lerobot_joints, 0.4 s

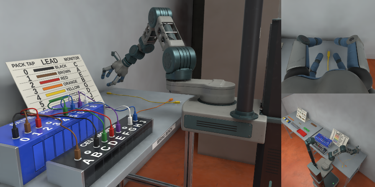R joints -4 46 38 99 -32 3 103, 751 -219 95, 76 3 -65, -42 -74 -52, 58, tips 0 -39 157, 39 0 157, 0 38 157, -38 0 157. Torso joints 594. Base. Camera -119 1043 360, 45 -87 -23, -89 -46 -1
{"j1.pos": -4.1, "j2.pos": 45.6, "j3.pos": 37.6, "j4.pos": 99.0, "j5.pos": -31.7, "j6.pos": 2.9, "j7.pos": 103.0, "grip.pos": 36, "thumb_x.pos": 0.0, "thumb_y.pos": -38.6, "thumb_z.pos": 157.5, "index_x.pos": 38.6, "index_y.pos": 0.0, "index_z.pos": 157.4, "middle_x.pos": 0.0, "middle_y.pos": 37.9, "middle_z.pos": 157.2, "ring_x.pos": -38.3, "ring_y.pos": 0.0, "ring_z.pos": 157.3, "t1.pos": 593.7, "forward.pos": 0.0, "left.pos": 0.0, "turn_left.pos": 0.0}

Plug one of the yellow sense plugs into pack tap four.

{"j1.pos": -3.8, "j2.pos": 45.0, "j3.pos": 43.4, "j4.pos": 98.1, "j5.pos": -31.2, "j6.pos": -2.1, "j7.pos": 103.0, "grip.pos": 36, "thumb_x.pos": 0.0, "thumb_y.pos": -38.6, "thumb_z.pos": 157.5, "index_x.pos": 38.6, "index_y.pos": 0.0, "index_z.pos": 157.4, "middle_x.pos": 0.0, "middle_y.pos": 38.8, "middle_z.pos": 156.9, "ring_x.pos": -38.4, "ring_y.pos": 0.0, "ring_z.pos": 156.9, "t1.pos": 593.8, "forward.pos": 0.0, "left.pos": 0.1, "turn_left.pos": 0.0}
